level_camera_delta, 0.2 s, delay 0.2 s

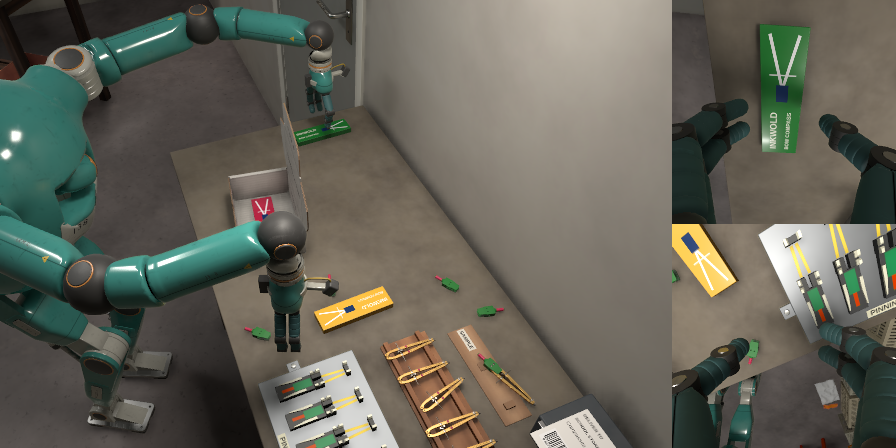R -86 853 568, 0 100 0, -3 0 -100, 63, tips 0 -41 146, 12 40 147, -12 40 147. L -48 921 1295, 0 100 0, 41 0 -91, 64, tips 0 41 145, 12 -40 147, -12 -40 147. Base. Camera 986, -1 72 69, 100 1 0

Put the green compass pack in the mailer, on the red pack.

R500500500500500500501t500500500i500500499m500500500 L501541501500501500501t500500500i500500500m500500500 B500500500
